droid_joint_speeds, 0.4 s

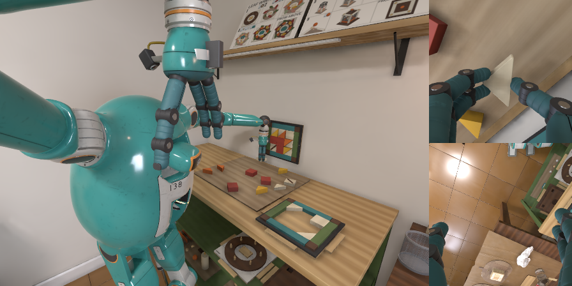R joints 121 84 -70 112 127 -109 -28, 327 -250 451, 0 0 -100, 0 100 0, 126, tips 0 -75 146, 12 74 147, -12 74 147. L joints 0 79 9 62 -99 86 70, 272 726 75, 0 -1 -100, -16 99 -1, 23, tips 0 20 145, 12 -20 146, -12 -20 146. Torso joints 482. Base. Camera 472 -506 534, -38 88 -28, 92 39 0

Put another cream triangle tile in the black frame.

[0.00, 0.00, 0.00, 0.00, 0.00, 0.00, 0.00, 0.00, 0.000, 0.000, 0.000, 0.000, 0.000, 0.000, 0.000, 0.000, 0.000, -0.03, 0.00, 0.01, 0.08, 0.01, 0.00, 0.07, 0.94, 0.000, -0.002, -0.002, 0.000, 0.000, 0.000, 0.000, 0.000, 0.000, 0.000, 0.000, 0.000, 0.000]
